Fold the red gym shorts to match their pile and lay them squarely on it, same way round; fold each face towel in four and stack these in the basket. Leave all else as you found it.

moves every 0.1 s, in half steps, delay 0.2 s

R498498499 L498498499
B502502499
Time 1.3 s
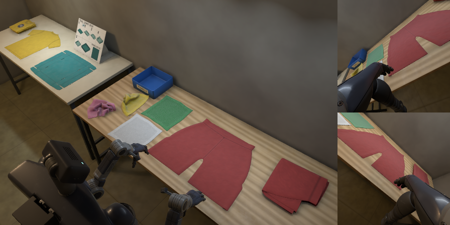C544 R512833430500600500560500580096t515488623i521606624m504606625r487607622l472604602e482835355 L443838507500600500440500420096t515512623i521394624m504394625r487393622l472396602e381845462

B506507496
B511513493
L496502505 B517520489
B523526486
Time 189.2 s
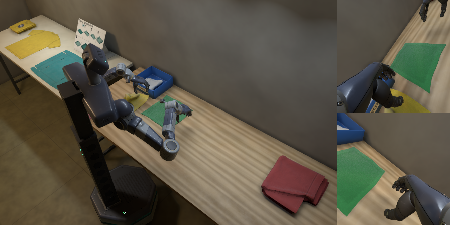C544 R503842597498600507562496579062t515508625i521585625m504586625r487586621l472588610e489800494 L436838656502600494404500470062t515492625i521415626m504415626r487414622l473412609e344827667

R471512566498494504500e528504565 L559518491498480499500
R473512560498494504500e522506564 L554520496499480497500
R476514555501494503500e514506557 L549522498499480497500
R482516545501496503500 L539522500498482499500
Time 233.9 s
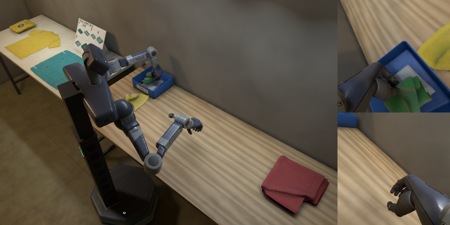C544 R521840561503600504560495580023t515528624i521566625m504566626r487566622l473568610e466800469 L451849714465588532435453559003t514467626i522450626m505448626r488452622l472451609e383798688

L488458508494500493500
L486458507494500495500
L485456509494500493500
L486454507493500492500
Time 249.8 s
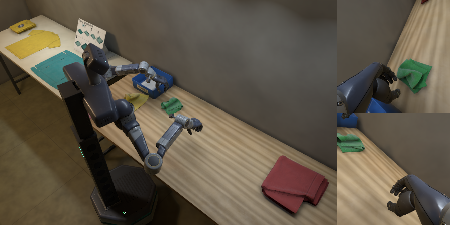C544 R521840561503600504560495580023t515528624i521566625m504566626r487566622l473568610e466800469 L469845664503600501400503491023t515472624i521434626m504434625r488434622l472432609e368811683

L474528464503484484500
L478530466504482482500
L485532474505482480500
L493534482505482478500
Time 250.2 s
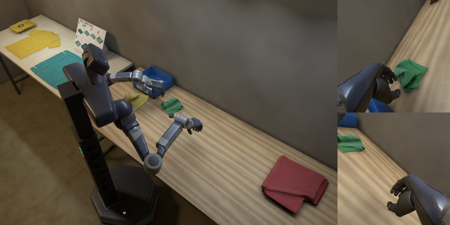C544 R521840561503600504560495580023t515528624i521566625m504566626r487566622l473568610e466800469 L464851656515599504404516478023t515472624i521434626m504434625r488434622l472432609e359823675

L503534484506484476500
L510534483508488477500
L513532482510490478500
L514528482509492480500
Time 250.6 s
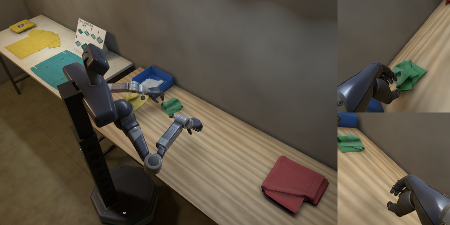C544 R521840561503600504560495580023t515528624i521566625m504566626r487566622l473568610e466800469 L466858652531594511411533468023t515472624i521434626m504434625r488434622l472432609e352836659

L514524484506494483500
L512520488504494486500
L505510494
L501502498
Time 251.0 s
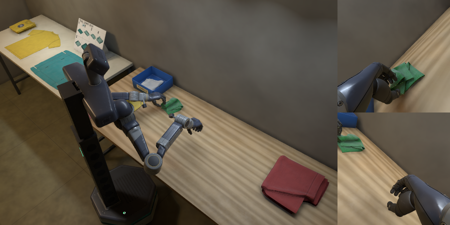C544 R521840560503600504560495580023t515528624i521566625m504566626r487566622l473568610e466800469 L470864649543589518418546466023t515472624i521434626m504434625r488434622l472432609e350842647

hold
hold
L497504501
L497508501501500498500
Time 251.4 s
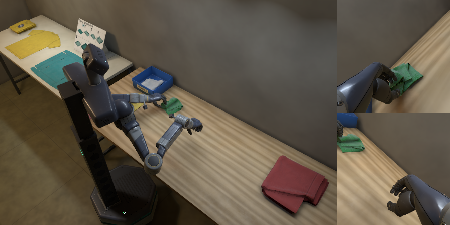C544 R521840560503600504560495580023t515528624i521566625m504566626r487566622l473568610e466800469 L470864648543588518419547465023t515472624i521434626m504434625r488434622l472432609e350843646

L497510501502500496500
L497512501
L499512502501500498500
L499512502501500498500
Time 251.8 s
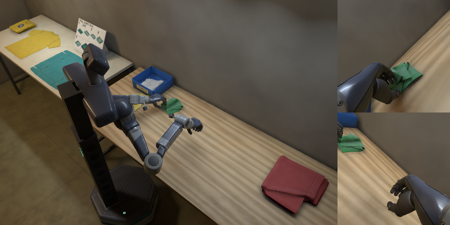C544 R521840560503600504560495580023t515528624i521566625m504566626r487566622l473568610e466800469 L470867649545587519419548466023t515472624i521434626m504434625r488434622l472432609e349843646

L498512499501500498500
L498508499501500498500
L497506501501500498500
hold
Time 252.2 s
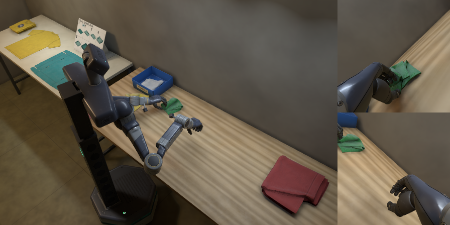C544 R521840560503600504560495580023t515528624i521566625m504566626r487566622l473568610e466800469 L470869649546587519420550466022t515471624i521434626m504434625r488434622l472432609e348843645

hold
L499502502t500502501
hold
L495502498e499496508
L491502496i500501500e497492516
L487502494t500503500i500501499e494492517
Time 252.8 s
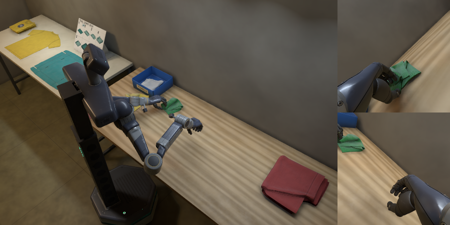C544 R521840560503600504560495580023t515528624i521566625m504566626r487566622l473568610e466800469 L470869649546586520420550466022t515471624i521434626m504434625r488434622l472432609e348842645

L484502493e493490516
L480502491t500504501i500502499e490488517
L480500491t500505501e490486517
L479500488e492486518
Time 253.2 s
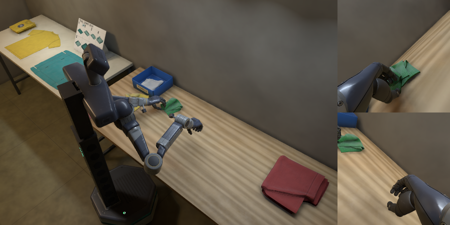C544 R521840561503600504560495580023t515528624i521566625m504566626r487566622l473568610e466800469 L468869647546586520420550466021t515470624i521434625m504434625r488433622l472432609e346840649

L479502488e492486518
L479502488t499505501e492488518
L479502488i499501501e492486518
L479502488e494486519
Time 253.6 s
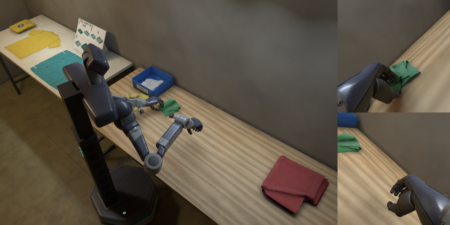C544 R521840560503600504560495580023t515528624i521566625m504566626r487566622l473568610e466800469 L464869645546586520420550466022t515471624i521435625m504434625r488433622l472432609e344837653

L478502490e495486520
L480502491e496486518
L483502490t500505501i501500500e499488517
L486502492e502488516
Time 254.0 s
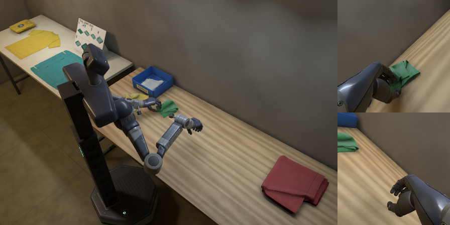C544 R521840560503600504560495580023t515528624i521566625m504566626r487566622l473568610e466800469 L460869643546586520420550466022t515471624i520435626m504434625r488433622l472432609e343834657

L487502494i501500499e503490517
Li500500499e504494511
L496502498t500506500i500499499
hold
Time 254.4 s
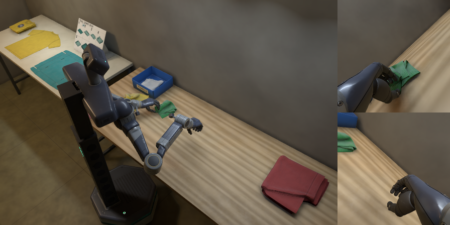C544 R521841560503600504560495580023t515528624i521566625m504566626r487566622l473568610e466800469 L457869641546586520420550466022t515471625i521435625m504434625r488433622l472432609e343832660

hold
R489500510501498498500e504496502
R479500523503496499500
R474500530504496500500 Lt501505501i500500501
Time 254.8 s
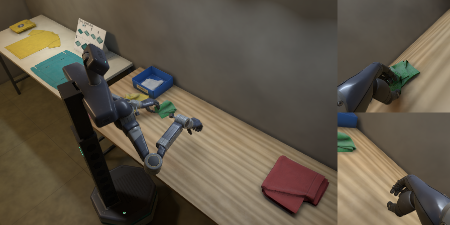C544 R520841561504600505560494580023t515528624i521566625m504566626r487566622l473568610e467800469 L457869641546586520420550466023t515473624i521434625m504434625r488433622l472432609e343832660

R472502533505494498500
R469504534503494497500
R466504537503494497500 Lt500505502
R464504541506494496500
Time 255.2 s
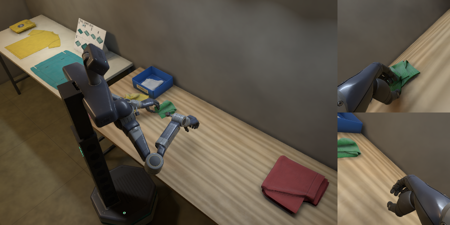C544 R514841569505600508556491582023t515528624i521566625m504566626r487566622l473568610e468802471 L457869641546586520420550466023t515473624i521434626m504434625r488433622l472432609e343832660

R466504542506492496500e509516515
R463506543505492498500e512514516
R462506546506492496500e511520520
R462508546508492497500e507526523 Lt501505501
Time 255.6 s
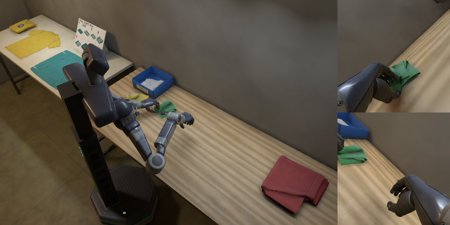C544 R507842578506599512551486585023t515528624i521566625m504566626r487566622l473568610e470806475 L457869641546586520420550466023t515472625i521434626m504434625r488433622l472432609e343832660

R459508547508492497500e508528526
R459510547506490496500
R459512547506490496500 Lt500505500
R459512547508490497500
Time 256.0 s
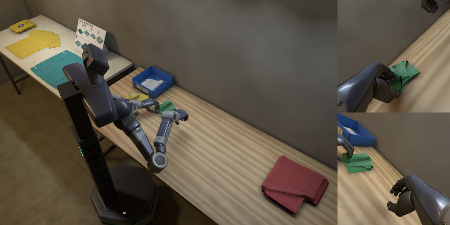C544 R498845589508598518545480587023t515528624i521566625m504566626r487566622l473568610e472812480 L457869641546586520420550466023t515472625i521434626m504434625r488433622l472432609e343832660

R462512546509490495500
R462514546509490495500
R462514546509490495500
R463514543509490495500
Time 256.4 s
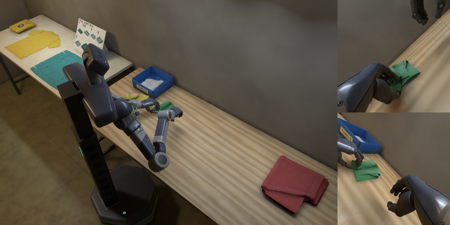C544 R490848600509597525537474589023t515528624i521566625m504566626r487566622l473568610e471820487 L457869641546586520420550466023t515472624i521434626m504434625r488433622l472432609e343832660

R464516541508490497500 Li500500499
R467516540508490497500
R467516540509490495500
R467518540509492495500
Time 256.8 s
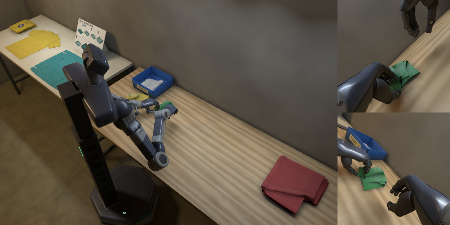C544 R482851610510595531530467590023t515528624i521566625m504566626r487566622l473568610e470827493 L457869641546586520420550466023t515472624i521434625m504434625r488433622l472432609e343832660

R468520538510494498500
R470522537510496498500 Li500501501
R470524537510496498500
R472524533510496498500
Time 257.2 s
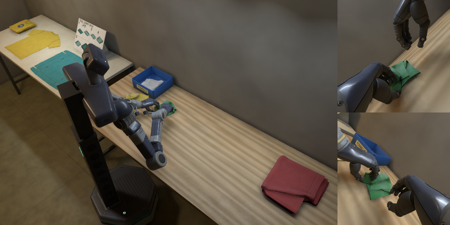C544 R475856619510592538524461589023t515528624i521566625m504566626r487566622l473568610e465834499 L457869641546586520420550466023t515472624i521434625m504434625r488433622l472432609e343832660

R474524530510496498500 Lt500504501
R480522524508496497500
R486520518508496497500
R491520511508496497500
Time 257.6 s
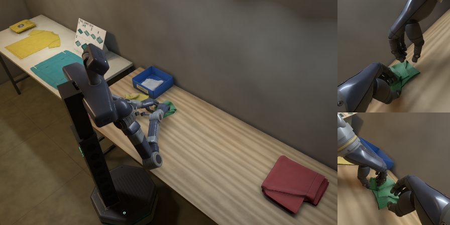C544 R470861626511589544521454586023t515528624i521566625m504566626r487566622l473568610e460839503 L457869641546586520420550466023t515472624i521435626m504434625r488433622l472432609e343832660

R493518506507496499500
R497514503
R500514500
R500512500 Li500500499
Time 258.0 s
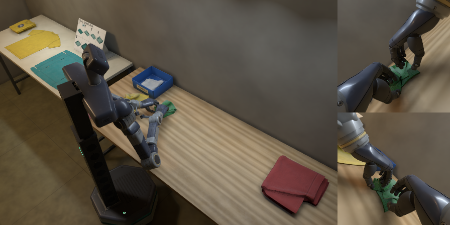C544 R468865628510587549518450585023t515528624i521566625m504566626r487566622l473568610e458840503 L457869641546586520420550466023t515472624i521435626m504434625r488433622l472432609e343832660

R498510499
R498508499
R500508500
R498508499
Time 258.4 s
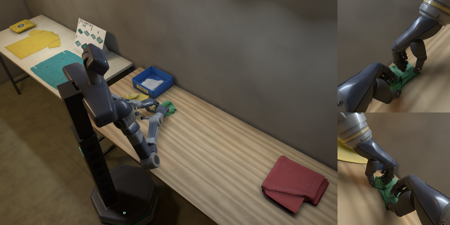C544 R468868629510587549518450585023t515528624i521566625m504566626r487566622l473568610e457840503 L457869641546586520420550466023t515472624i521434625m504434625r488433622l472432609e343832660

R498506499
hold
Li500500501
Rt500498501
hold
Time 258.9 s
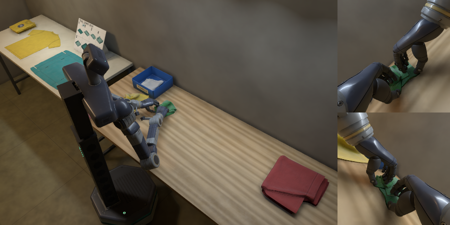C544 R468869629510587549518450585022t515529624i521566625m504566626r487566622l473568610e457841503 L457869641546586520420550466023t515472624i521434626m504434625r488433622l472432609e343832660

Rt501497501 Lt499505501
R502502496 L495502502
R503502493 L490502507500502500500
R505502489t500496501 L489502510500504500500
R506502487 L487502510500504500500
R508502486t498495501 L484502511500504500500
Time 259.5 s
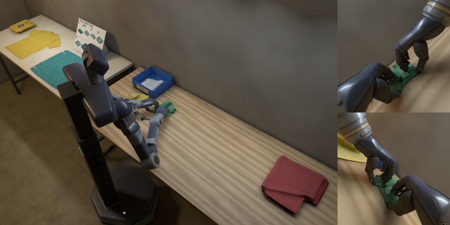C544 R469869628510587549518450585021t517530624i521566625m504566626r487566622l473568610e457840502 L456869642547586519420550468023t516472625i521434626m504434625r488433622l472432609e341830661

R509502484t498494501 L484502512501506503500i499500499
R510502483t497493501 L485502515501506503500
R510502483 L484502517500506500500
R511502481t497492501 L481502518500506500500
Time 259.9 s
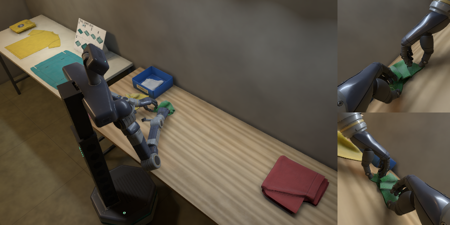C544 R471869625510586549518450585020t517531624i521566625m504566626r487566622l473568610e459838499 L453869645547587517418550471023t516472625i520435625m504434625r488433622l472432609e338826664

R511502481t497492501 L482502516500506500500
R513502482t497492501 L482502516500506500500t498504500i501500500
R512502483t497492501 L482502516502506501500
R510502483 L483502514502506501500
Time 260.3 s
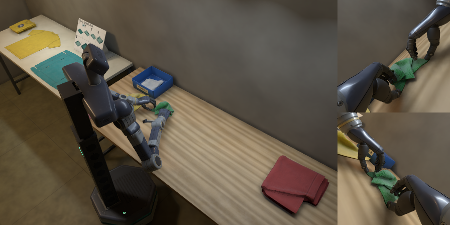C544 R473869621510586549518450585022t516529624i521566625m504566626r487566622l473568610e461835496 L449869648548587514417550475023t516472625i520435625m504434625r488433622l472432609e333820666

R510504483 L484502512500506500500i500500501
R509504484 L485502513500506500500t498505501
R508504486 L486502511
R507504490t498492501 L489500510500504500500
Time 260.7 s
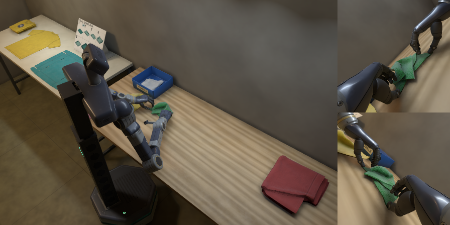C544 R475868618510586549518450585023t515528624i521566625m504566626r487566622l473568610e462832493 L446869651549587512416550479022t515472624i521434626m504434625r488433622l472432609e329816666

R507504490 L490500507
L493502506t498505501
hold
hold
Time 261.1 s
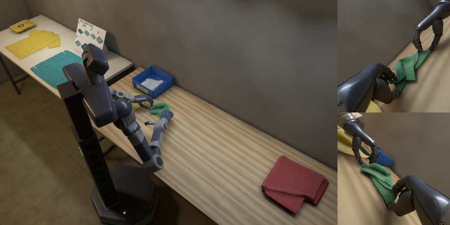C544 R476868617510586549518450585023t515528624i521566625m504566626r487566622l473568610e463831492 L444869652549587511416550480023t515472624i521435626m504434625r488433622l472432609e326814666

R501504498491504500500
R502504501483508503500
R502506505477510507500
R504506506472514509500
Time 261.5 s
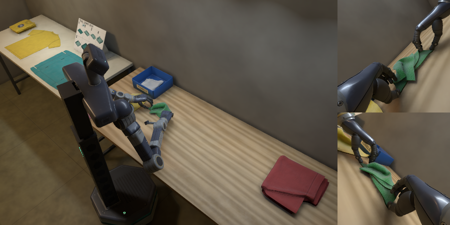C544 R476869617510589544521455587023t514528624i521566625m504566626r487566622l473568610e463832494 L444869652549587511416550480022t515472624i521435626m504434625r488433622l472432609e326814666

R504506506470514508500
R502506505470514508500t499492501
R500506504475512506500
R499506502480510504500t500493501e520502539
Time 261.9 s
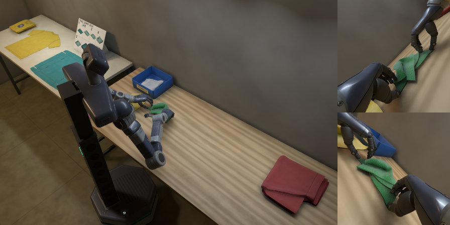C544 R477870618507597523532476592024t514527624i521566625m504566626r487566622l473568610e467835504 L444869652549587511416550480022t515472624i521435626m504434625r488433622l472432609e326814666

R500504500488506503500 Lt498506501
Rt501495502
hold
Rt501496501
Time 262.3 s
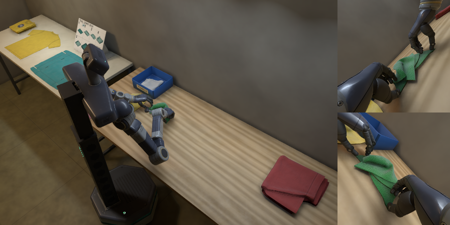C544 R477870618505599513537486592025t514525625i521566625m504566626r487566622l473568610e470835509 L444869652549587511416550480022t515472624i521435626m504434625r488433622l472432609e326814666

Rt501492500i500504500m500504499r500504500l500504500
R500504500t502484500i500510500m500510500r500510500l500510500
R501504503t502483500i500510500r500510500
R500504504t501484499m500507500
R500504504497500501500t501487499m500505500
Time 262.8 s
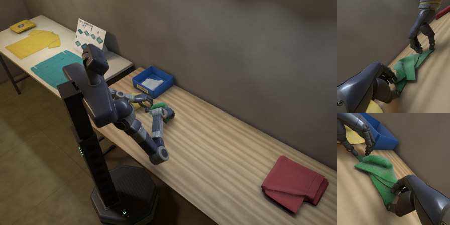C544 R477870618505599513537486592035t515521625i521572625m504572625r487572622l473575610e470835510 L444869652549587511416550480022t515472624i521435626m504434625r488433622l472432609e326814666

R501504503t501489499i500503500
R501502503
R501502503t500497500i500501500r500497500l500498500
R500502504t500507500i500498500m500498500r500494500l500495500
